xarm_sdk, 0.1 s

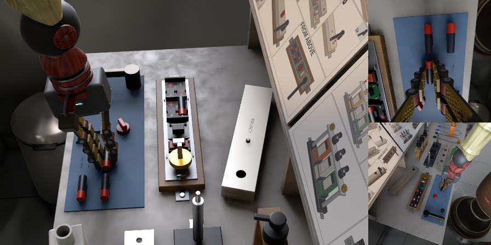R 457 -168 23, 11 -8 -99, -81 56 -14, 13. Camera 219 -725 707, 42 56 -72, 79 -62 -2
arm.set_servo_cartesian([456.9, -167.8, 23.3, -172.0, 0.0, -124.7])
arm.set_gripper_position(84)

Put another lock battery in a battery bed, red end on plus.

arm.set_servo_cartesian([458.7, -167.2, 29.1, -171.9, 0.0, -124.7])
arm.set_gripper_position(45)
